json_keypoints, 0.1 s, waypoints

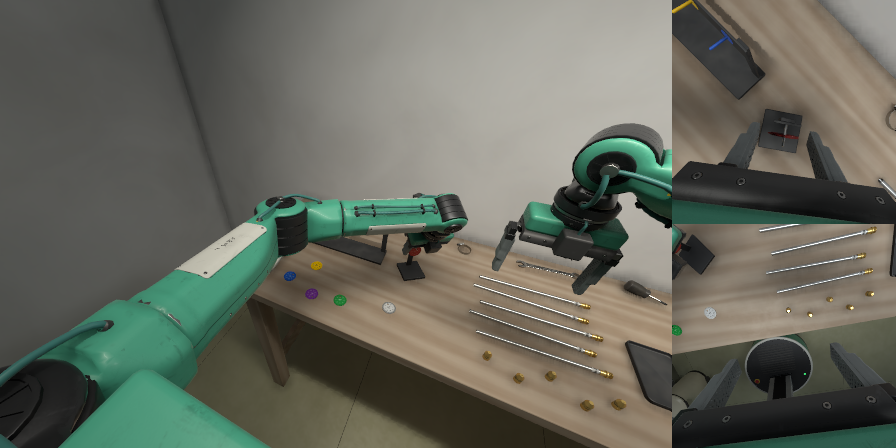R 554 -144 303, 0 0 -100, 0 -100 0, 110. L 756 65 101, 32 24 -92, 58 -81 -1, 58. Camera 135 36 650, 71 33 -62, 42 -91 0
{"right": {"points": [554.4, -143.7, 422.6, 554.1, -78.8, 302.6, 554.1, -208.8, 302.7]}, "left": {"points": [717.7, 36.1, 210.5, 779.3, 32.8, 100.3, 733.7, 96.4, 100.8]}}

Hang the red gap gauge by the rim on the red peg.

{"right": {"points": [554.5, -144.0, 421.7, 554.4, -79.1, 301.7, 554.4, -209.1, 301.8]}, "left": {"points": [720.3, 39.6, 202.4, 782.0, 36.3, 92.4, 736.5, 100.0, 92.7]}}
